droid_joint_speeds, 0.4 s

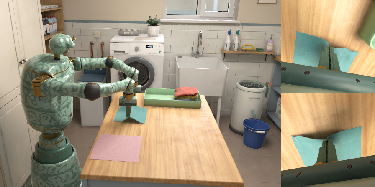R joints 104 21 -99 81 125 -99 1, 560 -93 47, 0 0 -100, -100 1 0, 1. L joints 102 24 -95 79 123 -102 -5, 575 122 49, 1 -2 -100, 100 -3 1, 2. Torso joints 259. Base. Camera 703 -1603 778, -4 93 -36, 100 5 1

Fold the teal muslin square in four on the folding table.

[0.19, -0.04, 0.05, -0.13, 0.27, -0.22, 0.00, 1.00, 0.20, -0.04, 0.04, -0.10, 0.26, -0.22, 0.03, 0.95, 0.000, 0.000, 0.000, 0.000]
